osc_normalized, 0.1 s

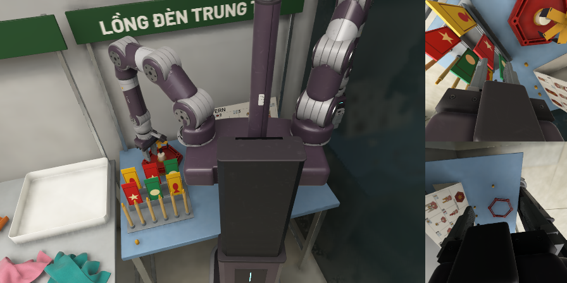R 260 -310 383, 0 0 -100, -93 -38 0, 94. L 223 429 211, 0 0 -100, 85 -53 0, 34. Base. Camera -665 77 1140, 72 6 -69, 4 -100 -5

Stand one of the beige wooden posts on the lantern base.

[0.000, 0.000, 0.000, 0.000, 0.000, 0.000, -1.00, -0.145, -0.012, 0.013, -0.003, 0.003, 0.115, 0.27, 0.000, 0.000, 0.000]
